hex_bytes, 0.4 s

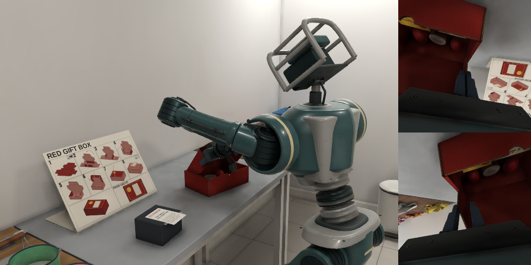R 173 468 1560, -50 58 64, -80 -3 -60, 25. L 7 468 1419, -52 58 62, -76 1 -65, 2. Base. Camera 1390, -1 23 97, 100 2 0

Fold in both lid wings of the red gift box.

7FE8007FF8028077F0745800800800800800800FFD800800800
